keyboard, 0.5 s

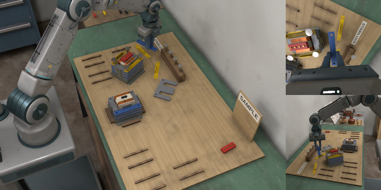R 24 1009 1180, -1 100 3, 66 -1 75, 18. Base. Camera 1138, 0 76 66, 100 1 0

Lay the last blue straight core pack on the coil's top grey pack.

> a38 r10 s120 q32 x18
